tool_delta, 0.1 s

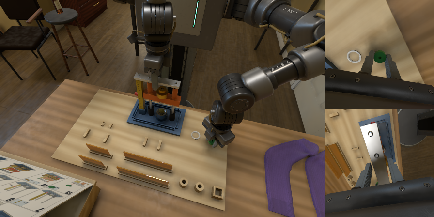R -10 402 430, 0 100 0, 27 0 96, 38. L 211 599 296, 6 100 3, 49 0 -87, 27. Base. Camera 1442, 2 80 61, 100 -2 0

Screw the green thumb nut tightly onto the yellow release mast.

R500500500 L501500481500500500495 B500500500
